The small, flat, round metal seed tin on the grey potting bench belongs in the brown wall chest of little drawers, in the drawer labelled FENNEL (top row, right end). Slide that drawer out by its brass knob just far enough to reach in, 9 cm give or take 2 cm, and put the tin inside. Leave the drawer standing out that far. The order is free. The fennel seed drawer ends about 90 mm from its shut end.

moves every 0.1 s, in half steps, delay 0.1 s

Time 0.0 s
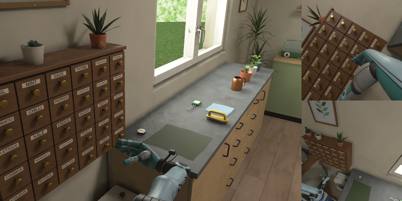C523 R472665496406483470471489595114t518487647i525624648m505625649r485625645l467623622e500647388

hold
Rm500498500
Ri497500500m500477498r500488501l500497501
Ri495500500m500448482r500451492l502474508
Ri494500499m502437454r502431465l507437495
Rm503457450r503444437l509430461
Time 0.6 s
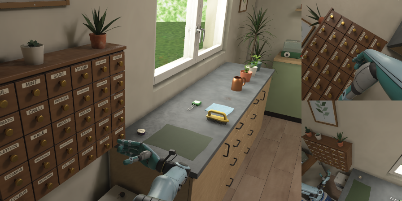C523 R472665496406483470471489595090t518487647i520622649m505569627r485572633l469588630e500647388

Ri498502499m502483467r503476446l506457446
Rm501496488r501496473l501490460
Rm500499493l500501485
Ri499500500m500500494l500501493
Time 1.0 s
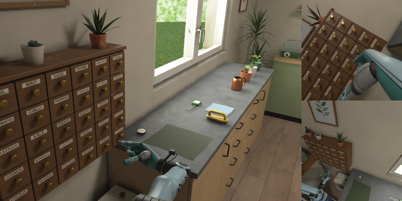C523 R472665496406483470471489595081t518487647i518621649m507552592r488548579l474546575e500647388

R501492506495496495500t500503501i500496500r500500499
R502480514488490486500t500507501i500493500
R505446534477484469500t500510501i500491500
R510408557468478450500t500510500i500491500
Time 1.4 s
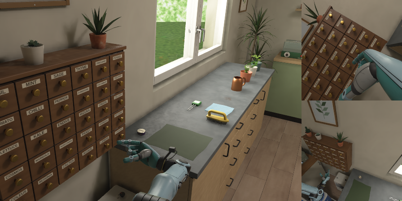C523 R472663498407486467467495594070t518495648i518613649m507552588r488548579l474546571e500644390

R516370579465480439500t500510500i500490500
R520350592464488435500t500510500i500490500
R522340596470498434500t500511500i500490500
R522334596476508435500t500511500i500490500
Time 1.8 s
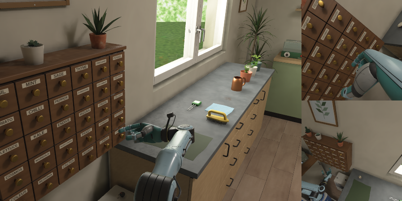C523 R475643510410510459462525589050t518508648i518599649m507552588r488548578l474546571e506633402

R520332594482518436500t500510500i500489500
R518330592490528435500t500510500i500495500
R515330589501542437500t500503500i500499500
R513330585513554439500t500506499i501491499m500500499r500500499
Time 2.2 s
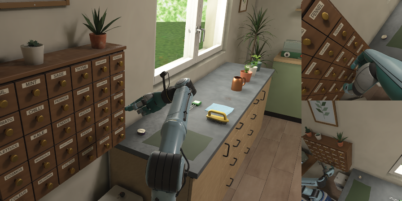C523 R478618525414539467485543589034t518519648i518591649m507552588r488548578l474546571e513624415

R510330581527566448500t499500500i500498500m500500501r500501500
R507332578540574458500t500503500i500499500m500500501
R501340579555578474500t500506499i500495499m500500499
R495354578565576490500t501515497i501485497m500500496r500500497l501501497
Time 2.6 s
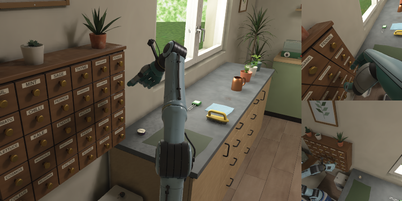C523 R480594540423564505528526592028t518523648i518586649m507552588r488548578l474546571e519620421

R489380574563560501500t500501500i499500500m500500501r500499500l501500500
R482408569547540505500t500495501i499508501m500500502
R482440555r500500502l500500502
R484468541515510504500
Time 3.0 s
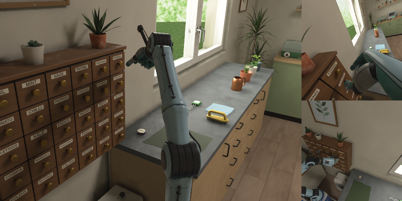C523 R479577553430558541552502586028t518524648i518587649m507552588r488548578l475546571e523620422

R489488522
hold
hold
hold
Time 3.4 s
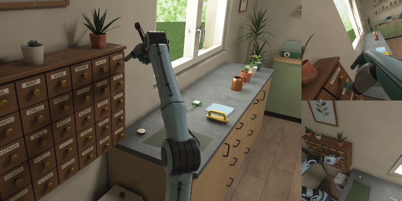C523 R477576556430556544553500585029t518523648i518588649m507552588r488548579l475546571e523619424

hold
R483512511t500502500i500499500
R467526521t500505500i500496500
R448538532
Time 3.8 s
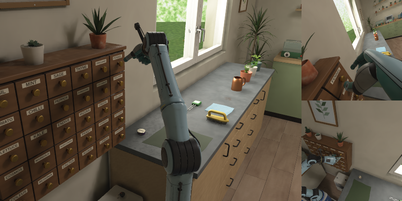C523 R475577557430556544553500585026t518525648i518587649m507552588r488548579l475546571e524619425

R442544535498500500500t500504500i500496500
R448540530t500503500i500496500
R457536527t500503500i500496500
R470522517t500503500i500496500
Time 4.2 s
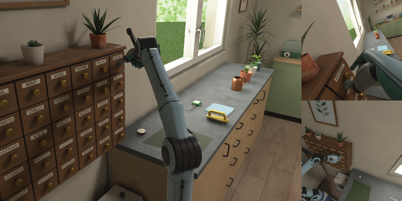C523 R467583562430556544553500585019t518530648i518582649m507552588r488548579l475546571e524619428

R481514511t500503500i500496500
Rt500503500i500496500
Rt500504500i500496500
Ri500496500
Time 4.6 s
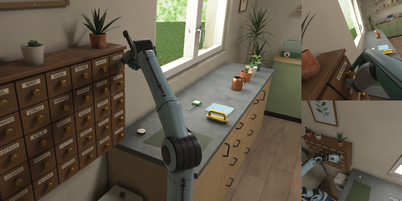C523 R465585563430556544553500585013t518534648i518578649m507552588r488548579l475546571e524619429

Rt500504500i500496500
Rt499504500i499501500
Rt500503499i500495499
Rt501513496i502485495m500500497r500500497l500500498
Rt502522492i504476491m500500496r500500496l501500497
R502500498t502525491i504474490m500500496
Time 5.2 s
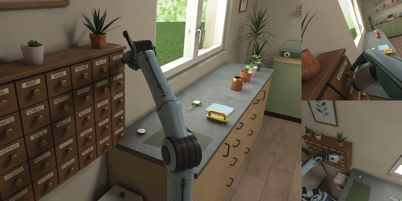C523 R465585563430556544553501585008t518537647i518575649m508552586r488548576l475546569e524619429

R509498495i504475491m500500496r500500496l501501497
R518498487m500500496l501501497
R537498476m500500496r500500497l501501497
R554498466m500500496r500501497l500500497
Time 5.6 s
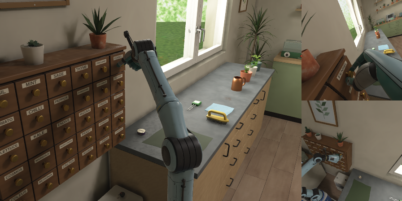C523 R467585562430556544553501585008t518538647i518575649m508552581r489548572l475548565e525620427

R567498458
R574498455m500500497r500501497l500500497
R574498453m500501497r499501497l500501498
R570498455
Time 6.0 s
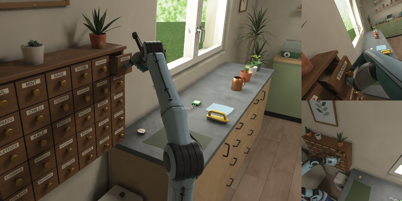C523 R477585555429556544553501585008t518537647i518575649m508552577r488549569l475548562e525621418

R561498461
R548498469m500501499r500502499l500501499
R533498479
R520498487
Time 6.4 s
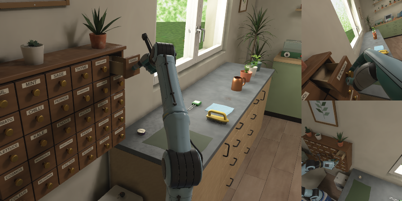C523 R486585550430556544553501585009t518538647i518575649m508554575r488551567l474549561e523622412

hold
hold
hold
hold
R504500497t501512496i502487496
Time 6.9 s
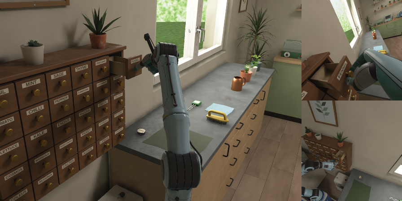C523 R487585550430556544553501585009t518538647i518575649m508554575r488551567l474549561e522623411

R506500497t500501500i500499500
R508500497t500499500i500501500
R507500495
R513504492t500500499i500500499
R521512489t500499500i500501500
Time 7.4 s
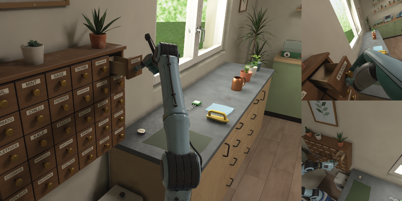C523 R488585549430556544553500585012t518535648i518577649m508554575r488551567l474549561e522623410

R536538487t500495500i500505500m500500501r500500501l500500501
R547568487500498500500t500491500i500508500m500501504r500498505l501497503
R551608501500494500500t500489500i500510500m500498508r500499505l501498506
R547640519500490500500t500488500i500511500m500500507r500496505l500499504
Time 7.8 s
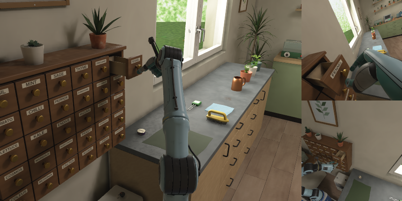C523 R493591547429556543553501585022t518529647i518583649m508554578r488550570l474547563e517625404

R541664545500484498500t500489501i500511501m499499506r500497504l500500503
R534672564500478498500t500489501i500511500m499499506r500498504l500500502e466518527
R531670584500474498500i500507500l501500502
R529666599500472498500l501500502
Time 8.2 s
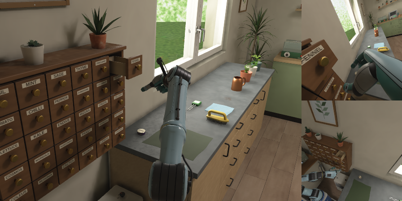C523 R499616553426556537544500590042t517515648i518598649m507552587r488547576l474547568e512628406

R527658615500474498500r500501502l500500502
R527650625500476498500l500500502
R526642634500480498500
R527636640500484498500
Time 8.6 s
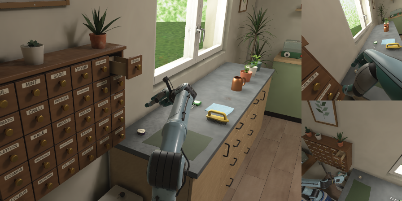C523 R503640570422557525531500595045t518512648i518599649m507552588r488547578l474547570e514627425

R525632644500488498500
R524628646499492496500
R522628648499494492500
R518626647499496490500
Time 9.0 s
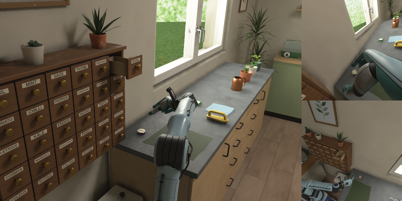C523 R507660592422559519524500597045t518512648i518599649m507552588r488548578l474547570e520628449

R513630646499498490500
R509632640499498490500
R501636627499500492500
R492634610499500492500
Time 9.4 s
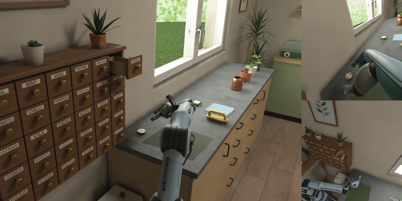C523 R509681614424564516521500598045t518512648i518599649m507552588r488548578l474547570e525633472

R482618584
R478598558
R478568531
R484540516
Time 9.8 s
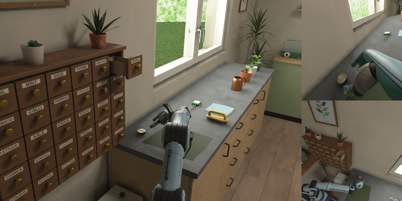C523 R507699627426566515521501598045t518512648i518599649m507552588r488548578l474547570e526639485

hold
hold
hold
hold
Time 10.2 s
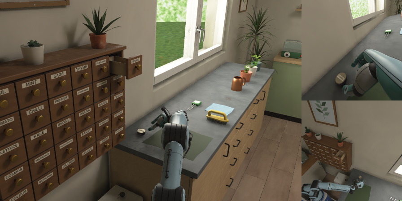C523 R506703629426566516521500598045t518512648i518599649m507552588r488548578l474547570e526640486

R481518507i500499500
R460536516t500506500i500494500m500500499r500500499
R441556523500498500500t500501500i500499500m501500500r500500501
R433562524t500505500i500495500r500501500
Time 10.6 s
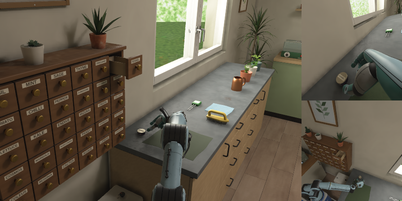C523 R501707630426566516521500598041t518515648i518596649m507552588r488547578l474547570e525641488

R438556521t500499500i500501500m500500501r500500501
R448544516502500502500
R465530509
R478518503i500501500
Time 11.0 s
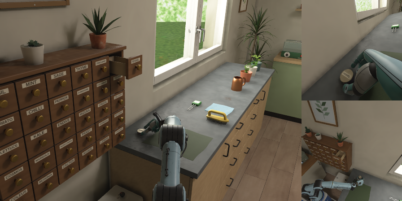C523 R492715633426565516521500598041t518515648i518597649m507552589r488547579l474547570e523645492

R490508501
hold
hold
hold
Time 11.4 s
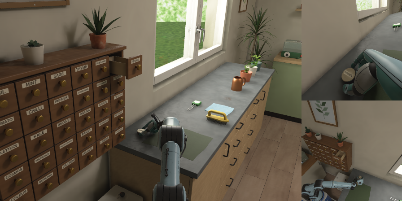C523 R491716634426565516521500598042t518515648i518597649m507552589r488547579l474547570e523645492

R500500498t500501500i500498500
R497502496t500505500i500495500
R497502496498502498500i500495500
Rt500505500i500495500
Rt500504500i500495500
